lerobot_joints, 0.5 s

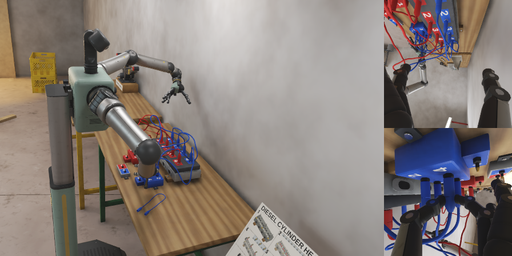R joints 55 71 -121 124 12 2 -51, 338 -113 93, 33 80 -50, -93 37 -1, 10, tips 0 -11 143, 23 78 145, 0 16 145, -23 77 145. L joints 110 35 -140 53 -24 86 -44, 652 259 361, -19 -76 -63, 97 -24 0, 126, tips 0 72 146, 23 -103 129, 0 -73 147, -23 -103 129. Torso joints 885. Base. Camera -190 -1623 1026, 42 82 -38, 90 -42 9
{"right_j1.pos": 55.0, "right_j2.pos": 71.0, "right_j3.pos": -120.7, "right_j4.pos": 124.2, "right_j5.pos": 12.3, "right_j6.pos": 1.8, "right_j7.pos": -51.4, "right_grip.pos": 8, "right_thumb_x.pos": 0.0, "right_thumb_y.pos": -11.3, "right_thumb_z.pos": 143.0, "right_index_x.pos": 23.0, "right_index_y.pos": 78.0, "right_index_z.pos": 144.7, "right_middle_x.pos": 0.0, "right_middle_y.pos": 16.2, "right_middle_z.pos": 144.6, "right_ring_x.pos": -23.0, "right_ring_y.pos": 77.1, "right_ring_z.pos": 144.8, "left_j1.pos": 110.2, "left_j2.pos": 34.8, "left_j3.pos": -140.2, "left_j4.pos": 52.8, "left_j5.pos": -23.8, "left_j6.pos": 85.7, "left_j7.pos": -43.8, "left_grip.pos": 100, "left_thumb_x.pos": 0.0, "left_thumb_y.pos": 72.3, "left_thumb_z.pos": 146.3, "left_index_x.pos": 23.0, "left_index_y.pos": -102.8, "left_index_z.pos": 129.0, "left_middle_x.pos": 0.0, "left_middle_y.pos": -73.0, "left_middle_z.pos": 146.9, "left_ring_x.pos": -23.0, "left_ring_y.pos": -102.6, "left_ring_z.pos": 129.0, "t1.pos": 884.5, "forward.pos": 0.0, "left.pos": 0.0, "turn_left.pos": 0.0}

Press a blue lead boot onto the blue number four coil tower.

{"right_j1.pos": 55.0, "right_j2.pos": 71.1, "right_j3.pos": -120.7, "right_j4.pos": 124.6, "right_j5.pos": 11.7, "right_j6.pos": 0.8, "right_j7.pos": -51.5, "right_grip.pos": 0, "right_thumb_x.pos": 0.0, "right_thumb_y.pos": -0.8, "right_thumb_z.pos": 137.0, "right_index_x.pos": 23.0, "right_index_y.pos": 77.9, "right_index_z.pos": 144.8, "right_middle_x.pos": 0.0, "right_middle_y.pos": -0.3, "right_middle_z.pos": 136.1, "right_ring_x.pos": -23.0, "right_ring_y.pos": 77.2, "right_ring_z.pos": 144.8, "left_j1.pos": 117.2, "left_j2.pos": 41.0, "left_j3.pos": -141.2, "left_j4.pos": 61.2, "left_j5.pos": -31.8, "left_j6.pos": 76.9, "left_j7.pos": -38.1, "left_grip.pos": 87, "left_thumb_x.pos": 0.0, "left_thumb_y.pos": 63.3, "left_thumb_z.pos": 145.3, "left_index_x.pos": 23.0, "left_index_y.pos": -103.1, "left_index_z.pos": 128.7, "left_middle_x.pos": 0.0, "left_middle_y.pos": -61.3, "left_middle_z.pos": 146.8, "left_ring_x.pos": -23.0, "left_ring_y.pos": -102.9, "left_ring_z.pos": 128.6, "t1.pos": 883.9, "forward.pos": 0.0, "left.pos": -0.1, "turn_left.pos": 0.0}
